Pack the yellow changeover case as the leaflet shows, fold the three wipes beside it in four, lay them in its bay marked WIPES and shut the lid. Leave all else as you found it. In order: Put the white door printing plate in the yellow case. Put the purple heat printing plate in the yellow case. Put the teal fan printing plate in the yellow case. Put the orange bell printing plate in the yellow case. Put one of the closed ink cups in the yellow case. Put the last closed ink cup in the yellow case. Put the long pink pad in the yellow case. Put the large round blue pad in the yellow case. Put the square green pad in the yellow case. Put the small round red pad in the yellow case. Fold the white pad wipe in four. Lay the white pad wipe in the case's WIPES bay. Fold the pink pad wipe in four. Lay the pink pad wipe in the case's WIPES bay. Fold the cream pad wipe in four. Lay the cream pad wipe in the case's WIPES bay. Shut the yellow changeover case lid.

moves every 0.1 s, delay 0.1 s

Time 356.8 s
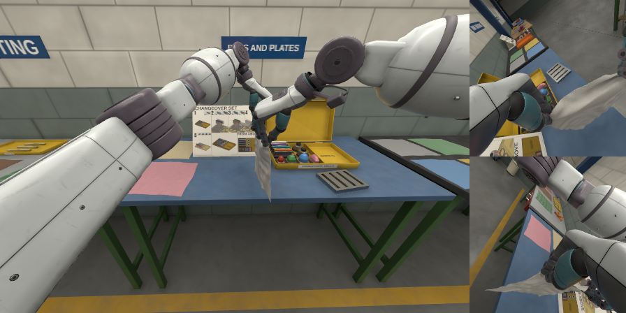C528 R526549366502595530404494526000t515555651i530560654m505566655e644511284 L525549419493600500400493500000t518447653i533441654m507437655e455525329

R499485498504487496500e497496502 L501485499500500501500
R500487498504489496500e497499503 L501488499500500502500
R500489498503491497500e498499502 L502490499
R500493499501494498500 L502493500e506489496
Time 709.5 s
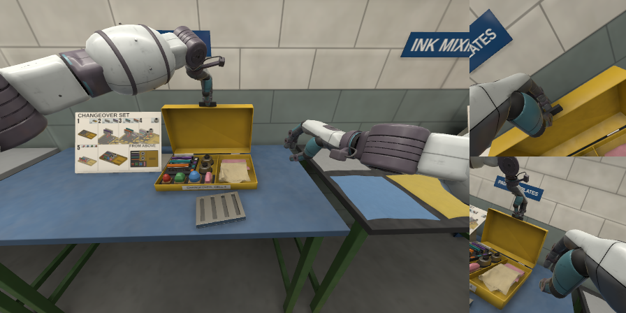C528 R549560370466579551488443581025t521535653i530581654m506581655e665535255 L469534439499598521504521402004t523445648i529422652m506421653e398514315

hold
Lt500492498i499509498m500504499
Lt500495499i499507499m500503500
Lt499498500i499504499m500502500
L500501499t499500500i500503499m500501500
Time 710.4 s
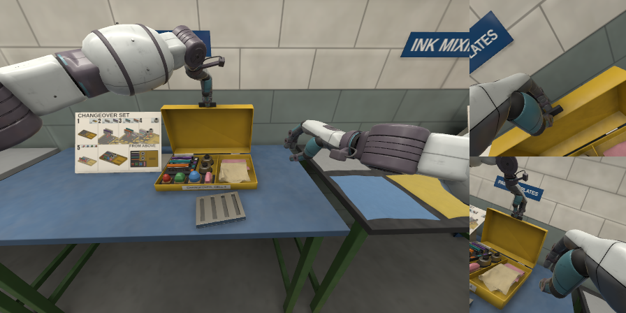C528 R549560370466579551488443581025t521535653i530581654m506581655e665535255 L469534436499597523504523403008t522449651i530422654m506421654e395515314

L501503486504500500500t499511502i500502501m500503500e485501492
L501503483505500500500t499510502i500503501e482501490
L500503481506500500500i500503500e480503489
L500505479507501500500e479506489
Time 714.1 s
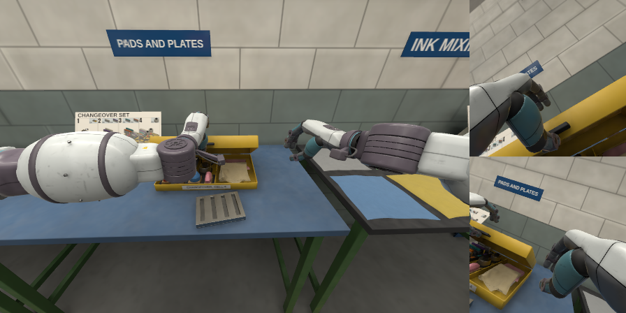C528 R549560370466579551488443581025t521535653i530581654m506581655e665535255 L471555394497557582502582443066t521490652i530403655m506403655e363541295

Lt500495501
Lt500493501
L500499501t500492501
Lt500492500
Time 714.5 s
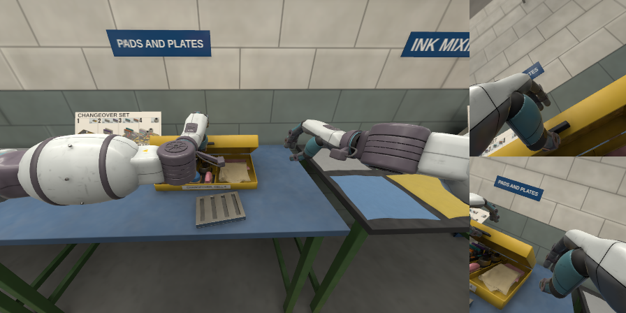C528 R549560370466579551488443581025t521535653i530581654m506581655e665535255 L471555394497556583502583444063t521487653i530403655m506403655e363541295

Lt500493500
L500501500t500494500
Lt500495500
L500502499
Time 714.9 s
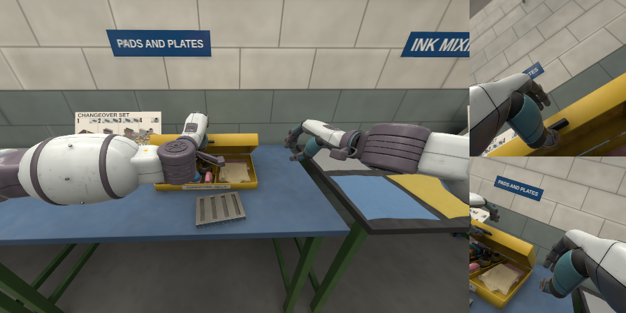C528 R549560370466579551488443581025t521535653i530581654m506581655e665535255 L471555394497556583502583444058t521481653i530403655m506403655e363541295

L500505497t500496500
L500507496
L500509495499500500500
L500511494t500498500e499501499
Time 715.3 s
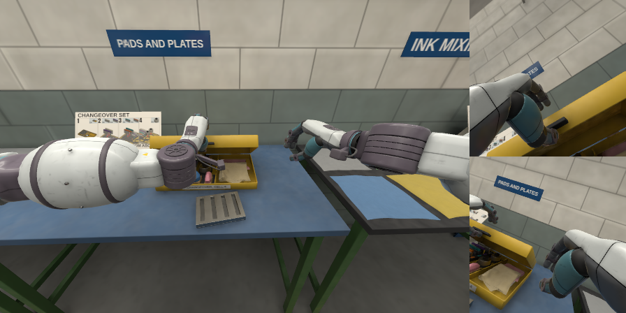C528 R549560370466579551488443581025t521535653i530581654m506581655e665535255 L471558392497556583502583444055t521479653i530403655m506403655e363543294

L500515492499500500500t500499500
L500517491
L500519491499500500500t500499500
L500519492499500500500t501500500e499507499
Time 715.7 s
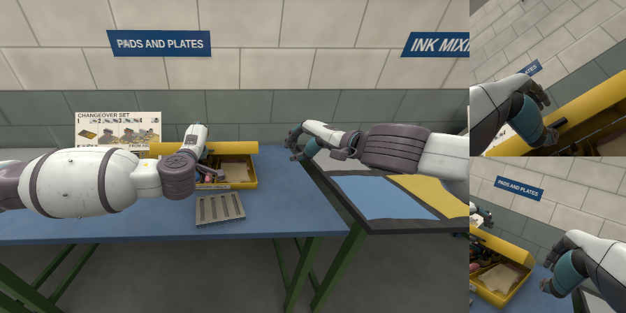C528 R549560370466579551488443581025t521535653i530581654m506581655e665535255 L471565388498557582502582443056t521479653i530403655m506403655e362546294

L500520492499500500500t501500500e499506499
L501521492498500500500t500499500e501507500
L501521493t500499500
L500520494499500500500
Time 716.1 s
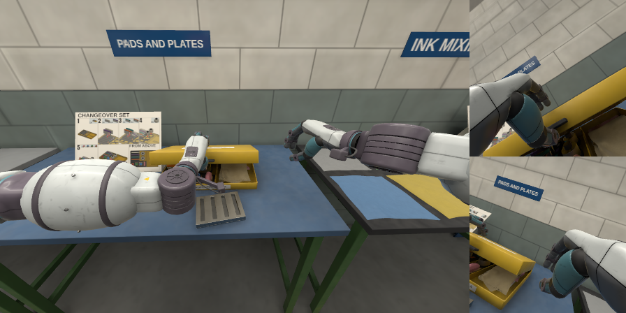C528 R549560370466579551488443581025t521535653i530581654m506581655e665535255 L471574385498559581502581441057t521481653i530403655m506403655e362549293

L500521495t500499500
L500519496499500500500e501508500
L500518497e502505501
L500516497499500500500
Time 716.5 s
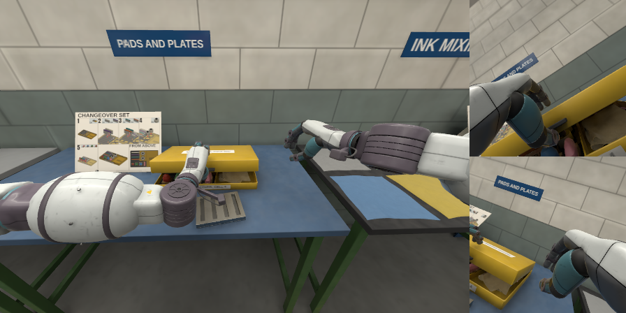C528 R549560370466579551488443581025t521535653i530581654m506581655e665535255 L471581383498560580502580440058t522482653i530403655m506403655e362553293

L500515498t500497500
L500515498499500500500
L500513499
L500511499499500500500t499497500
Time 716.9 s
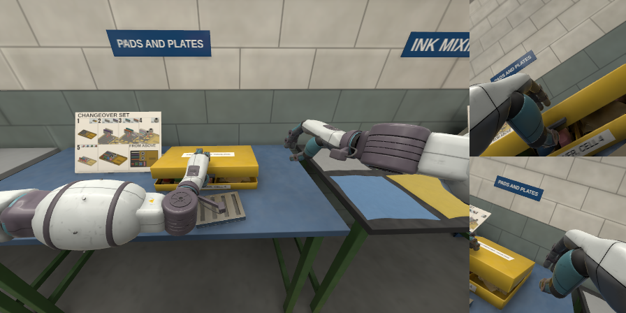C528 R549560370466579551488443581025t521535653i530581654m506581655e665535255 L471588382498561579502579439058t522482653i530403655m506403655e362556293

L500509500e502502501
L500508500t499496499e503500502
L500506500
L500504500
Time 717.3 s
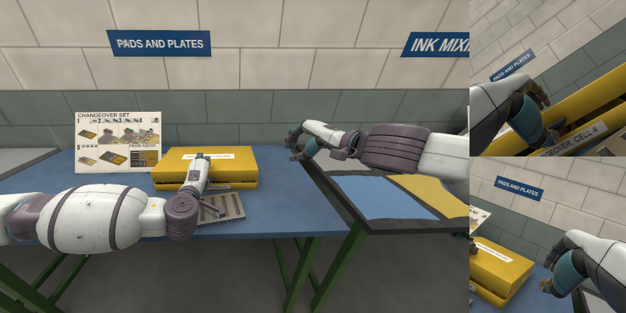C528 R549560370466579551488443581025t521535653i530581654m506581655e665535255 L471592382498561579502579439058t521481653i530403655m506403655e363557293

Lt500497500
hold
hold
L500502500
L500504500
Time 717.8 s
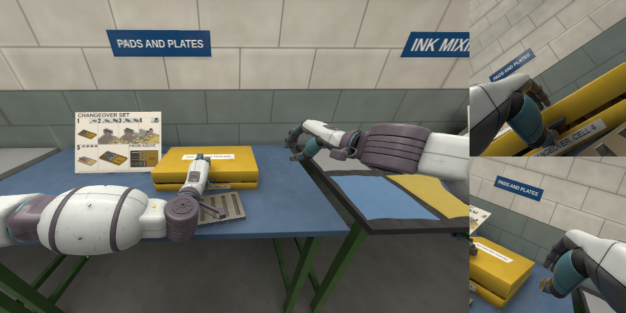C528 R549560370466579551488443581025t521535653i530581654m506581655e665535255 L471593382498561579502579439057t521481653i530403655m506403655e363558293

L500506500
L500506500t501497500
L500505500
L500505500
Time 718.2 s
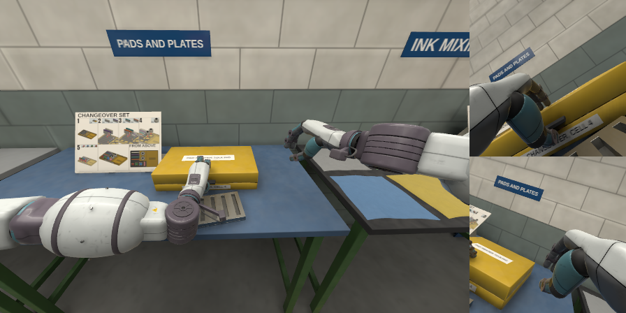C528 R549560370466579551488443581025t521535653i530581654m506581655e665535255 L471595381498561579502579439057t521481653i530403655m506403655e363559293

L500505501
L500505501499500500500
L500505500t500501500
L500506500t500502500
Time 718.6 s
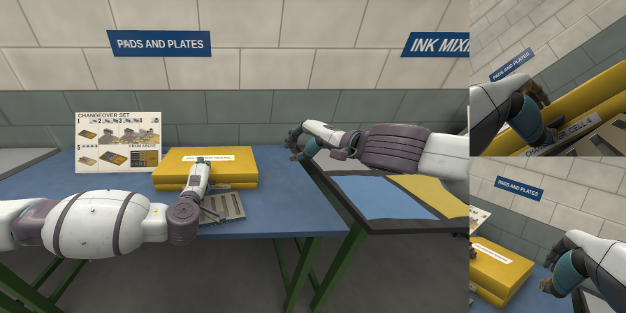C528 R549560370466579551488443581025t521535653i530581654m506581655e665535255 L471596382498561579502579439057t522478653i530402655m506401655e363560293

L500506501i500502500m500502500
Lm500503500
Lt500501500m500504500
Li500504500
Rt500498500i500502500m500502500 Lt500503500i499501500m500502500
Rt500495500i500505500m500505500 L500503500t500507500i499497500m500498500
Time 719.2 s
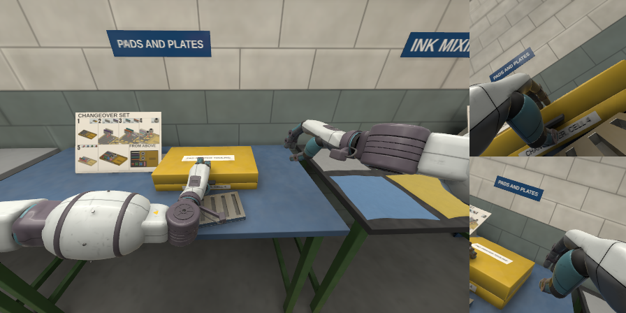C528 R549560370466579551488443581025t521535653i530581654m506581655e665535255 L471596382497561580502580439059t521480653i530402655m506401655e363561293

Rt500491500i500508500m500509500 L500501499t500510500i500492500m500493500
Rt500489500i500510500m500511500 L500499495t500511500i500488500m500489500e500496500
Rt500489500i500511500m500511500 L500497489t500511500i500486500m500485499e497496498
Rt500489500i500511500m500511500 L500496484t500511500i500488500m500488500e497497497
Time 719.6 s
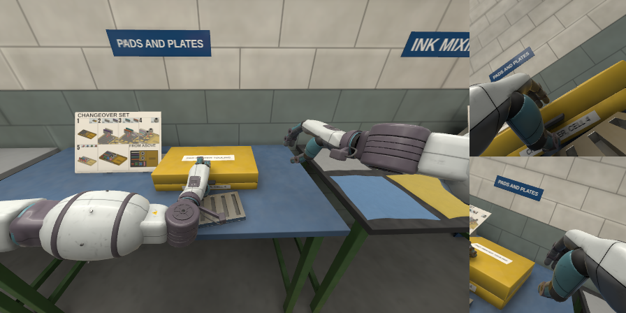C528 R549560370466579551488443581045t521525653i530590654m506591655e665535255 L471596380498561579502579439079t521491653i530392655m506392655e363560293

Rt500489500i500511500m500511500 L500494482t500512500i500490500m500490500
Rt500488500i500511500m500511500 L499490483t500514500i500491500m500491500
Rt500488500i500511500m500511500 L498486483t501519498m500490500
Rt500488500i500511500m500511500 L494483484498502500500t501521496i500492499m500490500
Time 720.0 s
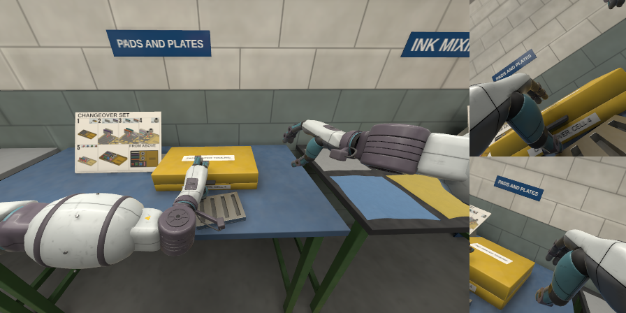C528 R549560370466579551488443581076t521510654i530606654m506606655e665535255 L471592372498562579502579438108t521505654i530376655m506377654e361559291

Rt500489500i500511500m500511500 L490480487496504499500t501517494e480482481
Rt500489500i500511500m500511500 L484476488495505498500t500504499i500496499e475478473
Rt500489500i500511500m500511500 L480473488494506497500t500497501e472478465
Rt500489499i500511500m500511500 L476471488493506497500e469478458
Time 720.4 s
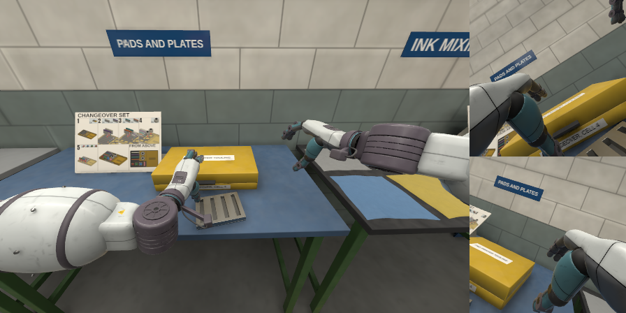C528 R549560370466579551488443581105t521495654i530621655m506620655e665535255 L465582366504567574500574433119t522518651i530372654m506370655e351551280

Rt501491498i500509499m500510500 L474470488493507497500t500496501e469478452
L473470489493507497500e470479449
L472471491494507496500e475481449
L474474492494507496500e478487451
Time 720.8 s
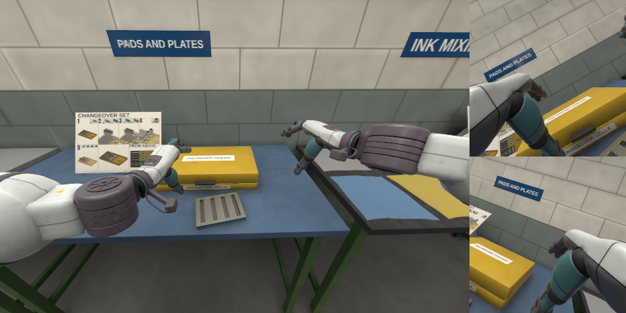C528 R549560370466579551488443581119t522487652i530630654m506630655e665535255 L454570362514573567496568427119t522513652i530373654m506370655e339542259

L476477494494506497500
L479480497495505498500
L483483499497504498500
L488489500498502499500
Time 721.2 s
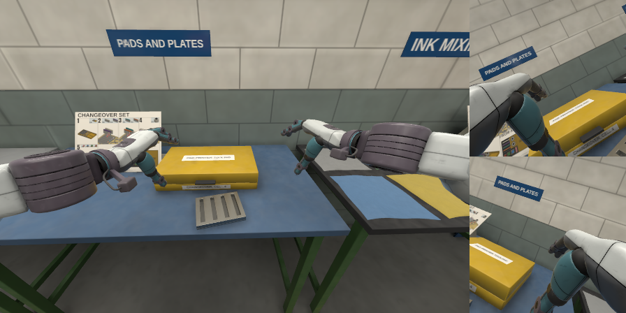C528 R549559370466579551488443581119t522486652i530630654m506630655e665535255 L447562359521577561493563423119t522513652i530373654m506370655e334539247

L492493500498501499500
L496497500499501499500
hold
hold
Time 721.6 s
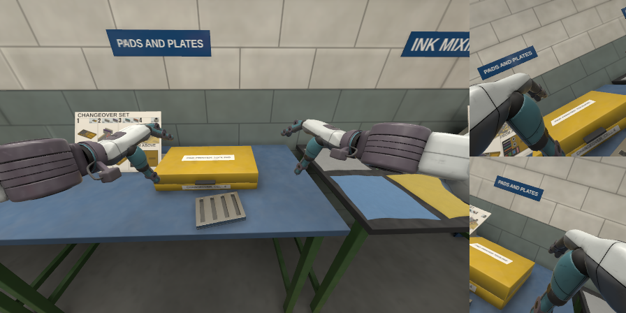C528 R549559370466579551488443581119t522486652i530630654m506630655e665535255 L444559359523578559492562422119t522513652i530373654m506370655e333539241

hold
hold
hold
hold
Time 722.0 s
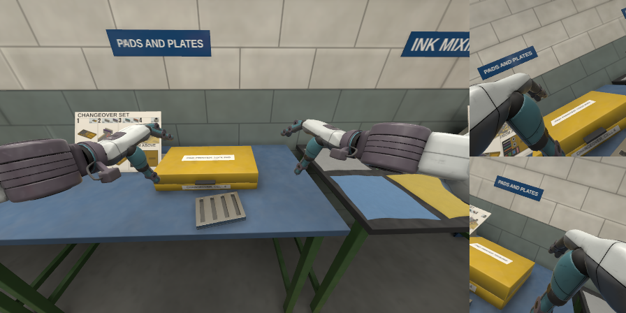C528 R549559370466579551488443581119t522486652i530630654m506630655e665535255 L444560359523577559492562422119t522513652i530373654m506370655e333539241

hold
hold
hold
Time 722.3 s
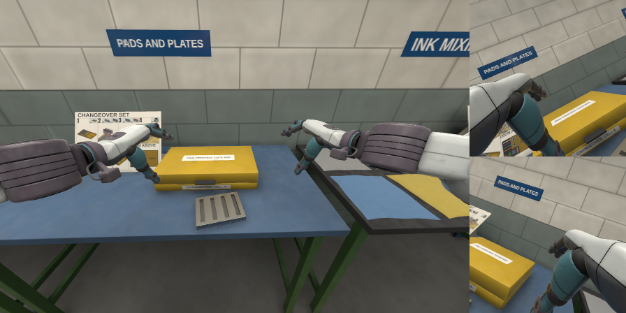C528 R549559370466579551488443581119t522486652i530630654m506630655e665535255 L444560359523577559493562422119t522513652i530373654m506370655e333539241

hold
hold
hold
hold
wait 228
done
